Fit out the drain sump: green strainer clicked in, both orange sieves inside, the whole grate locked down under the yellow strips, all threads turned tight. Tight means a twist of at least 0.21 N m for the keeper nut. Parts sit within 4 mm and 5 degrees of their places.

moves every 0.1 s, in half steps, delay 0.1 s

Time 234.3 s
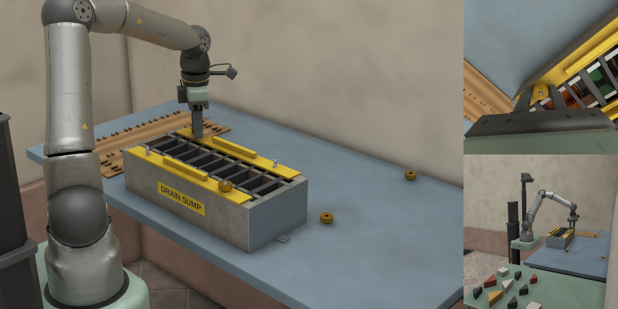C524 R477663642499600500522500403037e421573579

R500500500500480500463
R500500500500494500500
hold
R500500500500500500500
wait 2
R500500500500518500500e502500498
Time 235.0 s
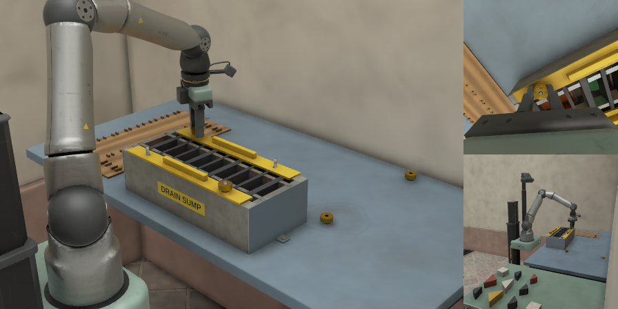C524 R477663642499600499536500407027e422573578

R500500500500540500500
R500500500500572500500
R500500500500598500500
R500500500500610500500
R500500500500614500500e471514520
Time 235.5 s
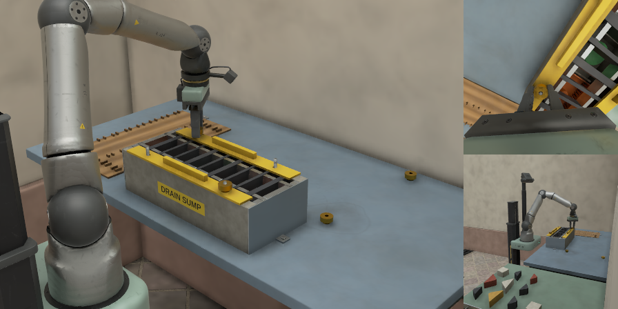C524 R477663642499600500475500403027e418574580

R500500500500614500500
R500500500500614500500
R500500500500614500500
R500500500500612500500
R500500500500614500500
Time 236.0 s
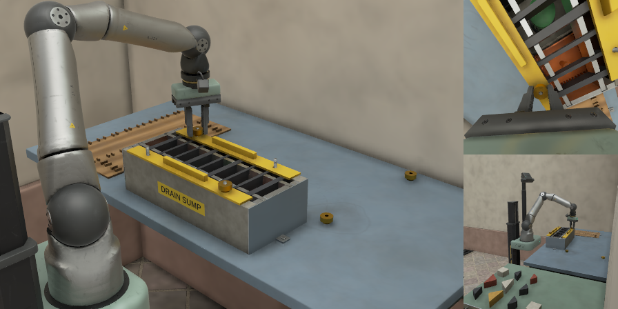C524 R477663642500600501403500476027e409580587

R500500500500614500500
R500500500500612500500
R500500500500614500500
R500500500500614500500
R500500500500614500500
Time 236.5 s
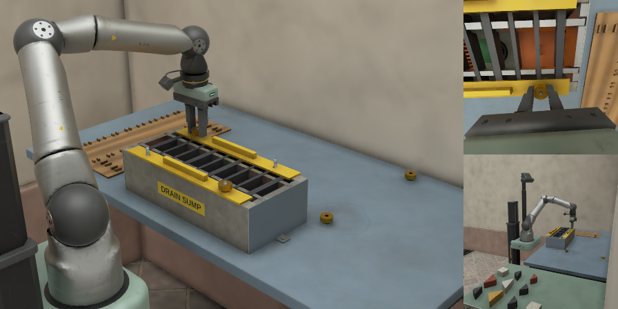C524 R477663642501600501434500575027e400590595

R500500500500614500500
R500500500500614500500
R500500500500614500500e484552533
R500500500500614500500
R500500500500612500500
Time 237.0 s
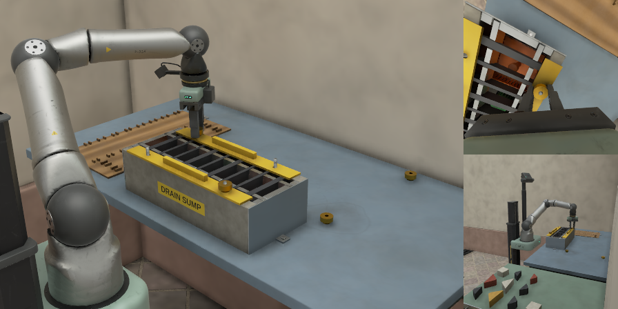C524 R477663642501600500535500594027e394603604

R500500500500606500500e494544524
R500500500500588500500
R500500500500566500500
R500500500500542500500
R500500500500522500510
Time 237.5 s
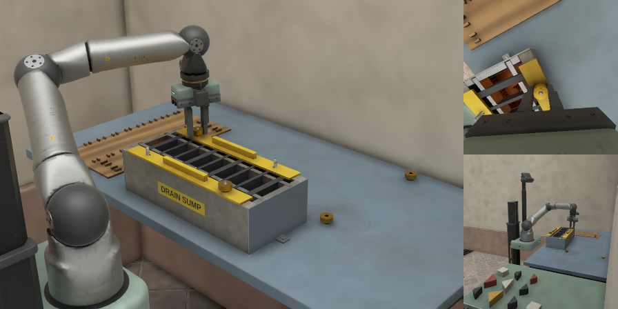C524 R477663642500600499592500539027e393613610

hold
hold
hold
R500500500500496500500
R500500500500482500500
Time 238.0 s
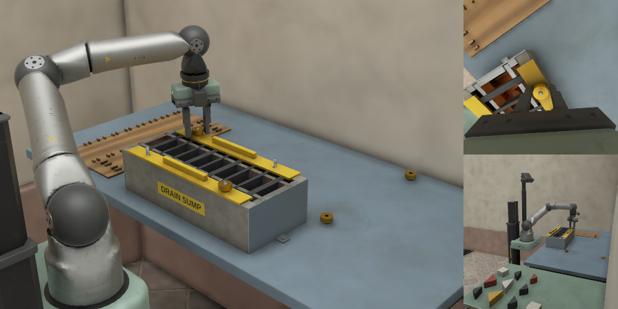C524 R477663642500600499594500534037e393614610

R500500500500462500500e500490494
R500500500500430500500
R500500500500402500500
R500498500500388500500e506458476
R500500500500386500500
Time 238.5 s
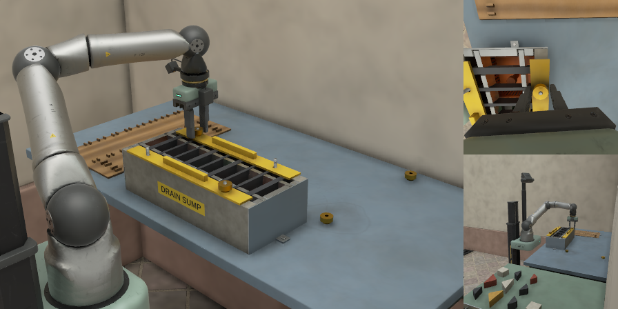C524 R477663642501600500557500582037e393608607

R500500500500386500500
R500498500500386500500
R498500500500388500500e516456473
R500500500500388500500
R500500500500386500500
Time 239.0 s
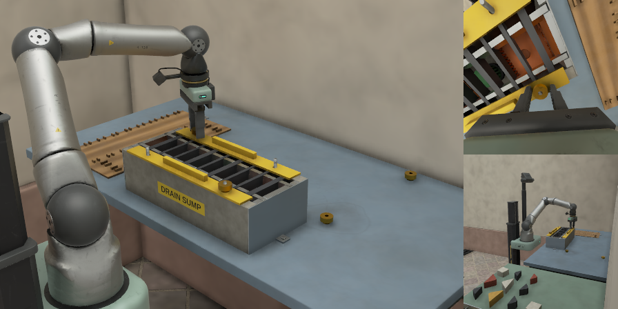C524 R477663642500600501455500589037e397596599

R500500500500386500500
R500500500500386498500
R500500500500386500500
R500498498500386500500
R500498500500386500500
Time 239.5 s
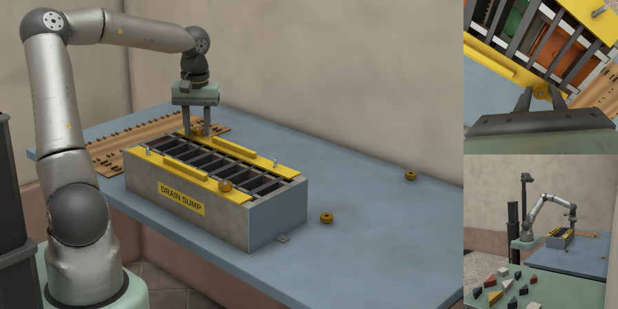C524 R477663642500600501400500501037e405584590

R500500500500388500500
R500500500500388500500
R500500500500386500500
R500500500500386500500
R500500500500390500500
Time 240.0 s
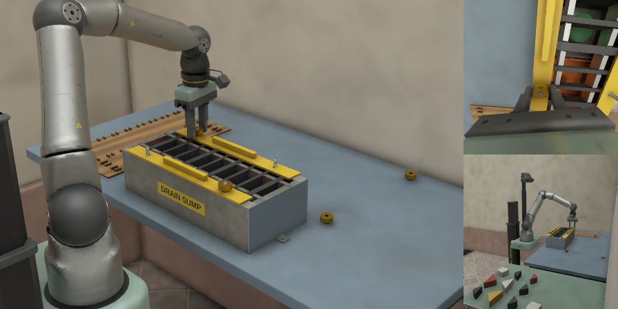C524 R477663642499600500452499412037e415576582

R500498500500394500500
R500500500500412500500
R500500500502432500500
R500500500502458500500
R500500500500480500463
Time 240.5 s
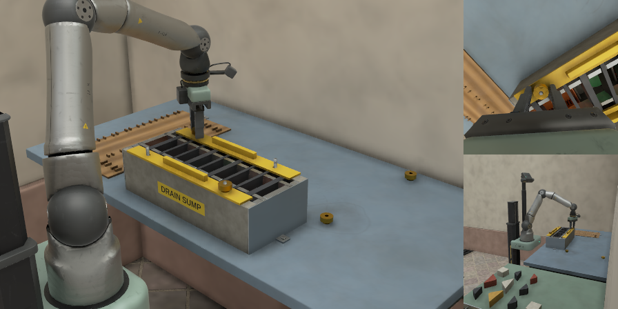C524 R477663642499600500532500405037e421573578

hold
hold
hold
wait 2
R498500500500518500500
R498500500500540500500
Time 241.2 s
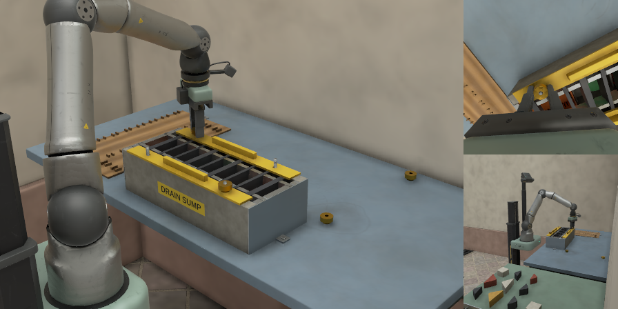C524 R477663642500600500535500406027e422573578

R498500500500572500500e487506509
R498500500500600500500
R498500500500612500500
R498500500500614500500
R498500500500614500500
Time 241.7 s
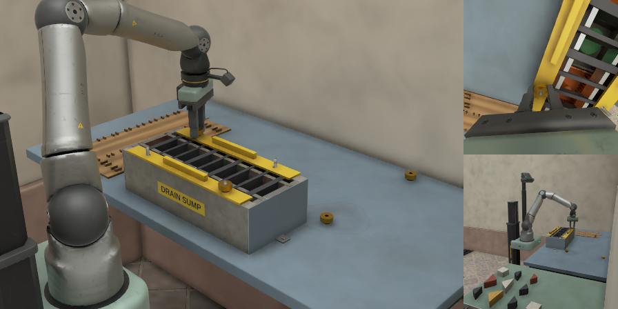C524 R477663642499600500455500411027e417575581

R500500500500614500500e469522524
R500500500500614500500
R500500500500614500500
R500500500500614500500
R500500500500614500500
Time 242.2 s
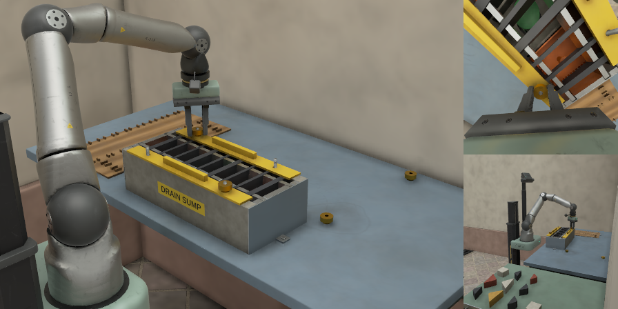C524 R477663642500600501400500498027e407582588

R500500500500614500500
R500500500500614500500
R500500500500614500500
R500500500500614500500
R500500500500614500500
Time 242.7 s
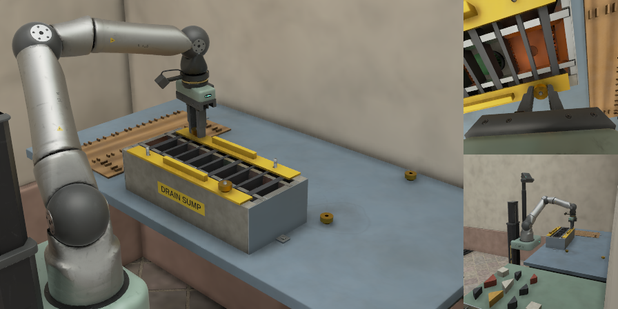C524 R477663642501600501452500588027e398593597

R500500500500616500500e480552533
R500500500500616500500
R500500500500614500500
R500500500500614500500e490550529
R500500500500614500500
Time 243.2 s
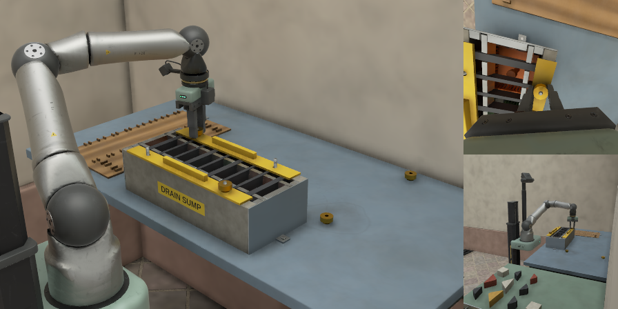C524 R477663642501600500555500583027e393606605

R500500500500614500500
R500500500500614500500e499520510
R500500500500612500500
R500500500500606500500e502498500
R500500500500590500500
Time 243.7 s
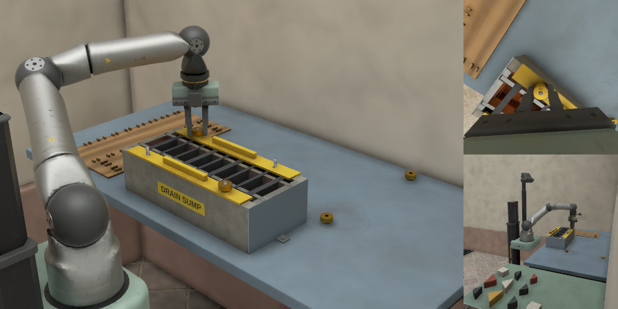C524 R477663642500600499600500491027e392615611

R500500500500568500500
R498500500500542500500
R500500500500520500510
R500500500500508500500
hold
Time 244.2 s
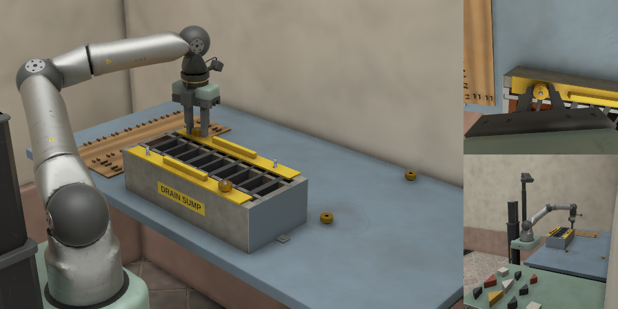C524 R477663642500600499586500448037e393616611

hold
R500500500500496500500
R500500500500482500500
R500500500500460500500
R500500500500428500500
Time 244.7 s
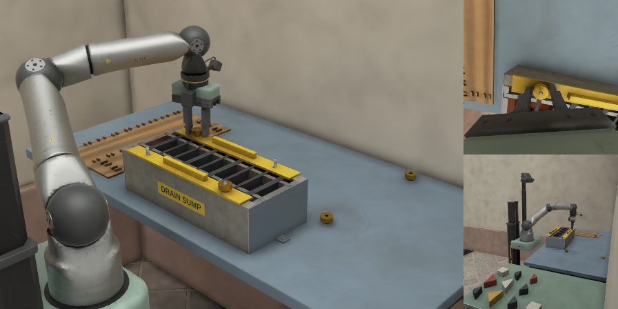C524 R477663642500600499590500456037e393616611

R500500500500400500500
R500500500500386500500
R500500500500384500500e506456476
R500500500500384500500
R500500500500384500500
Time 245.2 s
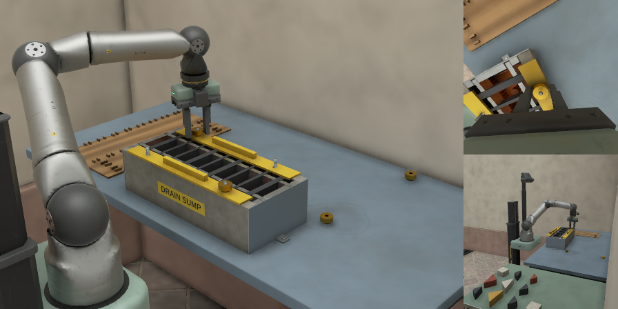C524 R477663642501600499586500550037e394605605

R500498500500384500500
R500498500500384500500
R500500500500384500500
R500500500500384500500
R500500500500384500500
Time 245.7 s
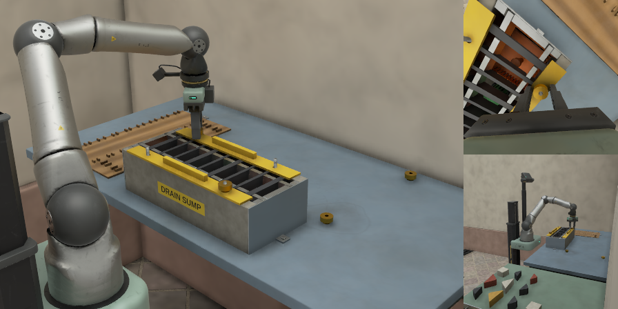C524 R477663642501600500494500600037e399591596

R500500500500384500500
R500500500500384500500
R500498500500386500500
R500498500500388500500
R500500500500392500500
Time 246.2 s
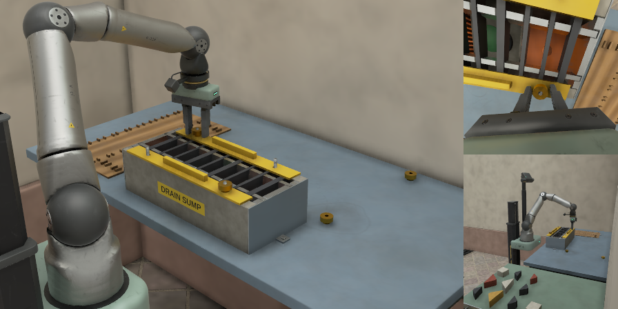C524 R477663642500600501408500540037e408580587

R500500500500408500500
R500500500500430500500
R500500500500458500500
R500500500500480500463
R500500500500492500500
